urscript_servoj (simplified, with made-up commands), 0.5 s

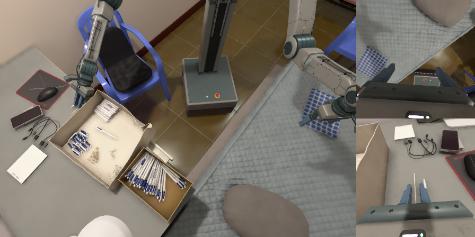R joints -13 62 69 28 -27 51, 469 -840 22, 56 -51 -66, -67 -74 0, 20. L joints 48 0 67 0 -115 0, 725 239 164, 0 0 -100, 0 -100 0, 110. Torso joints 748. Camera 960 -342 850, -40 2 -92, 8 100 -1
right: servoj([-0.2223, 1.0757, 1.1986, 0.4925, -0.4656, 0.8961])
right: rq_move(208)
left: servoj([0.8374, 0.0012, 1.1767, 0.0005, -2.0133, -0.0005])
left: rq_move(0)
set_torso([0.748])

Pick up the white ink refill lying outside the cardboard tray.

right: servoj([-0.2347, 1.0849, 1.2076, 0.4895, -0.4656, 0.9124])
